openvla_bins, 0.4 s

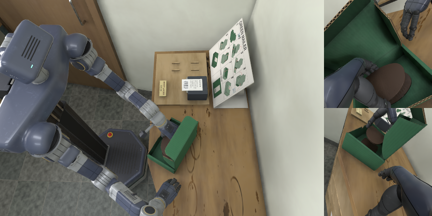R 19 394 1052, 11 41 90, 53 -79 30, 96, tips 15 -13 123, 21 106 124, 4 107 125, -13 107 121, -28 103 103. L 46 163 1126, 7 45 89, -85 -44 29, 85, tips 15 2 125, 21 -98 126, 4 -98 126, -12 -97 122, -28 -96 107. Base. Camera 2022, -8 -46 -89

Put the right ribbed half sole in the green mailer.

128 128 128 128 128 128 254 128 128 128 128 128 128 128 128 128 128 128 128 128 128 128 134 148 160 128 128 128 187 128 128 128 128 128 128 128 128 128 128 128 128 128 128 128 128 128 128
